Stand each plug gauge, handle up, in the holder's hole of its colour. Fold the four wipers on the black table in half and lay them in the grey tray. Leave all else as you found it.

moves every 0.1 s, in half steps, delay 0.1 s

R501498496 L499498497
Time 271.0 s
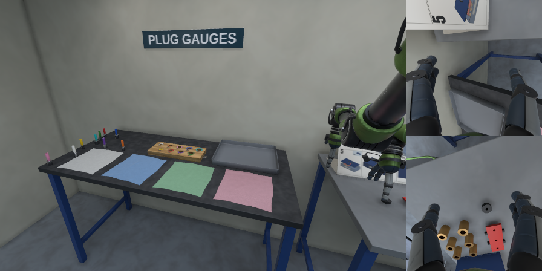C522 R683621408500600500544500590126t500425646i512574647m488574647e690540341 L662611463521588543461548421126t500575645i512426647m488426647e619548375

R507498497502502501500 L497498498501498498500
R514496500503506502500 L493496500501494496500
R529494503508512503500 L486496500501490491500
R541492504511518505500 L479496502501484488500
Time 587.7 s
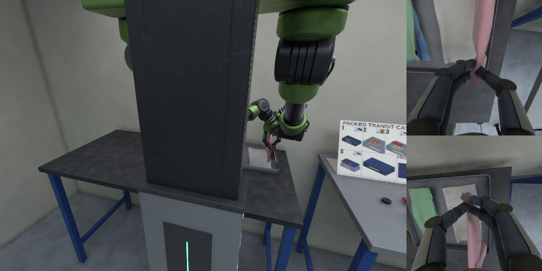C522 R613609527493597525596513475000t500484644i512500645m488497645e593565433 L593609483510598514595494471000t500509646i512495647m488495647e500576434

R496496499
hold
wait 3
R498500499499502498500 L498502499
R498504499499502496500 L498504499
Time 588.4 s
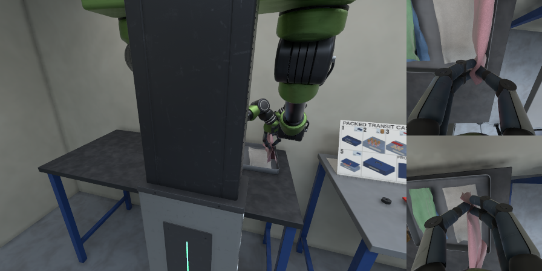C522 R612609528493597525596513475000t500484644i512500645m488497645e593565433 L594609483510598514595494471000t500509646i512495647m488495647e500576434

R498508499498502494500 L498508499499500498500
R498510499498502492500 L498512499
R497514497497502490500 L496516499501500496500
R497518497497502488500 L496518499501502496500
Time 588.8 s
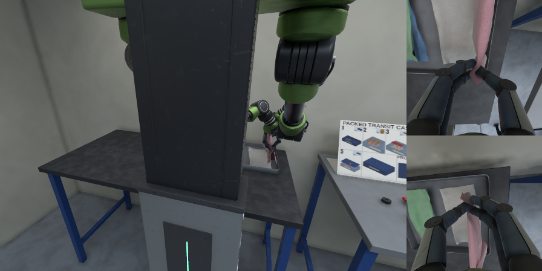C522 R613611528497597524596509473000t500484644i512500645m488497645e592566433 L594611483511598514595493471000t500509646i512495647m488495647e500576434

R497520497497502488500 L498520499499502496500
R496520499496502487500 L496520499499500496500
R490518501497502488500 L490518501499500496500
R480516504499502488500 L482516501499500496500
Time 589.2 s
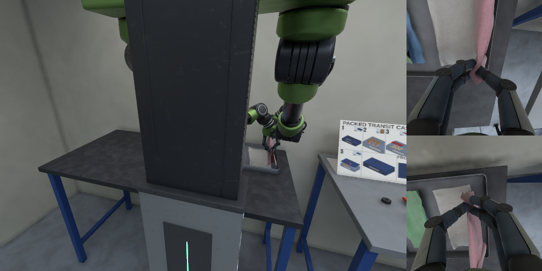C522 R613614528504598521596502472000t500484644i512500645m488497645e590567433 L593614483513598513595491470000t500509646i512495647m488495647e498577433

R471512507499504490500 L474514505499500496500
R465510508497502490500 L471512507499500496500
R461510509498502492500 L469512507
R461512509498502492500 L468512505
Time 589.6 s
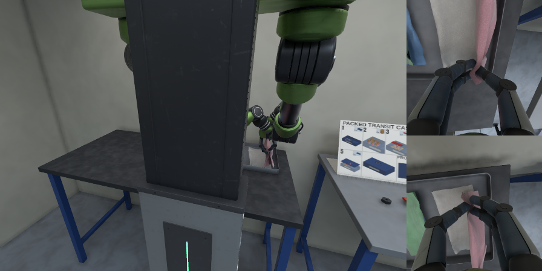C522 R608617529511597520595496470000t500484644i512500645m488497645e586568433 L589617484516598513595489470000t500509646i512495647m488495647e495580433

R461514509498502494500 L471512507
R463514509498502494500 L473514506
R463514509 L473514506
R464514506499500496500 L473516506
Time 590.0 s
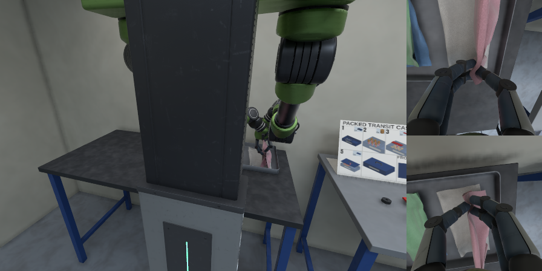C522 R602620531515597518595492469000t500484644i512500645m488497645e582569433 L585620485516598512595489470000t500509646i512495647m488495647e491581432

R465516508 L473518506
R469518507 L476518505
R478512504 L484512503
R488504501502500499500
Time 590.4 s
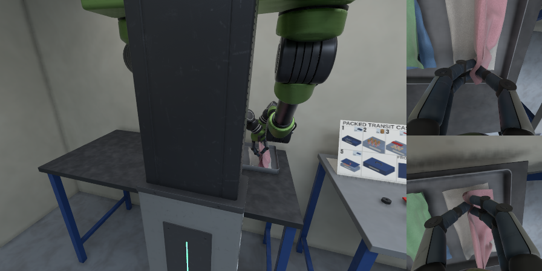C522 R596623533516597518595490469000t500484644i512500645m488497645e579569434 L580623486516598512595489470000t500509646i512495647m488495647e488583431

hold
hold
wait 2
R496500499 L496500499
R492504500 L492502500501500502500
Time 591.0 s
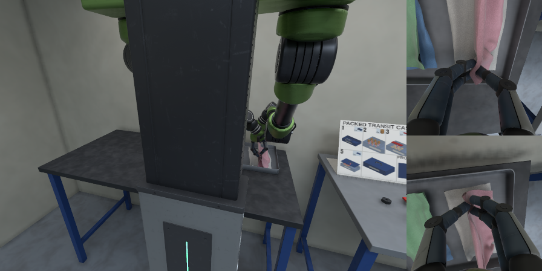C522 R595623533516597518595490469000t500484644i512500645m488497645e579569434 L580624486516598512595489470000t500509646i512495647m488495647e488583431

R486506502 L486506502
R480508504 L482508503
R476510505 L478512504
R472514504 L476514505502500501500
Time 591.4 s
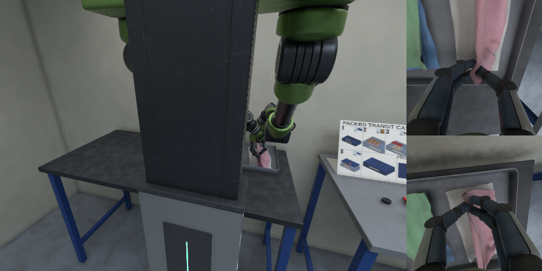C522 R594625533516597518595490469000t500484644i512500645m488497645e578569434 L578625487515598513595490470000t500509646i512495647m488495647e487584431

R472518504501500502500 L474518505
R473520506501500504500 L476520503501500502500
R474520505 L476522503501500502500
R476520505502498506500 L478522504501500502500
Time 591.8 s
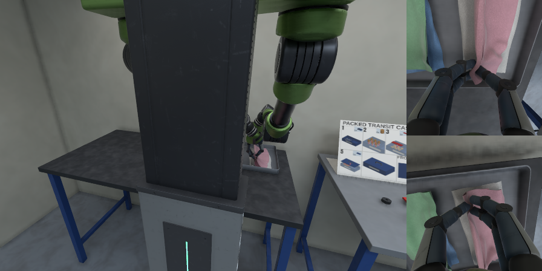C522 R589628535515597518595491469000t500484644i512500645m488497645e576569435 L574628488514598513595491470000t500509646i512495647m488495647e484585430

R476522505502498506500 L478522504501500502500
R478522504502498506500 L478522504501500504500
R478522504 L480522504
R482520501501500504500 L482520503
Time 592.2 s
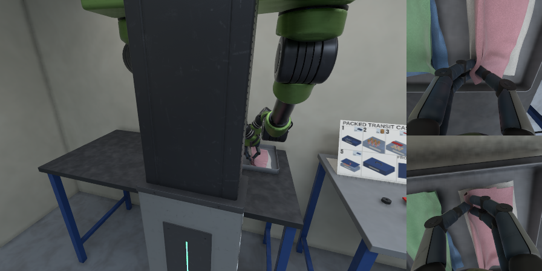C522 R585632536512597519595494470000t500484644i512500645m488497645e576568436 L571632489512598514595492470000t500509646i512495647m488495647e482586429

R486516502503500503500 L486518502501498502500
R488512501503498503500 L488514501
R490508501 L490510501
R494506500501500502500 L492506500
